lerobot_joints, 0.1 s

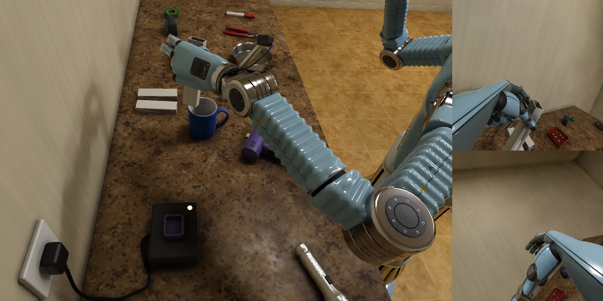R joints 42 36 2 134 -134 58 -91, 509 -39 374, 10 98 -17, 95 -5 30, 108, tips 16 23 126, 25 155 127, 7 155 127, -11 156 122, -28 156 103. L joints -2 87 18 106 90 -26 61, 571 373 258, 38 -76 -53, -92 -37 -13, 33, tips 17 -66 127, 26 -116 128, 7 -115 128, -10 -64 57, -22 -63 51. Torso joints 385. Camera 136 834 655, 37 -54 -75, -77 -64 8
{"right_j1.pos": 41.6, "right_j2.pos": 35.7, "right_j3.pos": 1.7, "right_j4.pos": 134.2, "right_j5.pos": -134.0, "right_j6.pos": 58.3, "right_j7.pos": -91.1, "right_grip.pos": 100, "right_thumb_x.pos": 16.1, "right_thumb_y.pos": 22.8, "right_thumb_z.pos": 126.3, "right_index_x.pos": 24.9, "right_index_y.pos": 155.3, "right_index_z.pos": 127.3, "right_middle_x.pos": 6.5, "right_middle_y.pos": 155.1, "right_middle_z.pos": 127.3, "right_ring_x.pos": -11.4, "right_ring_y.pos": 155.8, "right_ring_z.pos": 122.5, "right_little_x.pos": -28.0, "right_little_y.pos": 155.9, "right_little_z.pos": 103.0, "left_j1.pos": -1.6, "left_j2.pos": 86.9, "left_j3.pos": 17.7, "left_j4.pos": 105.6, "left_j5.pos": 89.7, "left_j6.pos": -26.1, "left_j7.pos": 60.7, "left_grip.pos": 30, "left_thumb_x.pos": 16.9, "left_thumb_y.pos": -66.3, "left_thumb_z.pos": 127.1, "left_index_x.pos": 25.6, "left_index_y.pos": -116.3, "left_index_z.pos": 128.0, "left_middle_x.pos": 7.4, "left_middle_y.pos": -115.0, "left_middle_z.pos": 128.0, "left_ring_x.pos": -9.9, "left_ring_y.pos": -64.4, "left_ring_z.pos": 57.4, "left_little_x.pos": -22.1, "left_little_y.pos": -62.7, "left_little_z.pos": 50.8, "t1.pos": 384.9}

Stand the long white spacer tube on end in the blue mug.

{"right_j1.pos": 41.6, "right_j2.pos": 35.7, "right_j3.pos": 1.7, "right_j4.pos": 134.2, "right_j5.pos": -134.2, "right_j6.pos": 58.4, "right_j7.pos": -91.1, "right_grip.pos": 100, "right_thumb_x.pos": 16.1, "right_thumb_y.pos": 22.8, "right_thumb_z.pos": 126.3, "right_index_x.pos": 24.9, "right_index_y.pos": 155.3, "right_index_z.pos": 127.3, "right_middle_x.pos": 6.6, "right_middle_y.pos": 155.1, "right_middle_z.pos": 127.3, "right_ring_x.pos": -11.4, "right_ring_y.pos": 155.8, "right_ring_z.pos": 122.5, "right_little_x.pos": -28.0, "right_little_y.pos": 155.9, "right_little_z.pos": 103.0, "left_j1.pos": -5.5, "left_j2.pos": 83.5, "left_j3.pos": 20.2, "left_j4.pos": 109.4, "left_j5.pos": 82.8, "left_j6.pos": -22.8, "left_j7.pos": 72.3, "left_grip.pos": 17, "left_thumb_x.pos": 17.9, "left_thumb_y.pos": -78.3, "left_thumb_z.pos": 125.0, "left_index_x.pos": 24.6, "left_index_y.pos": -103.8, "left_index_z.pos": 125.4, "left_middle_x.pos": 6.4, "left_middle_y.pos": -102.5, "left_middle_z.pos": 124.5, "left_ring_x.pos": -10.3, "left_ring_y.pos": -64.8, "left_ring_z.pos": 57.3, "left_little_x.pos": -21.5, "left_little_y.pos": -62.7, "left_little_z.pos": 50.6, "t1.pos": 384.9}
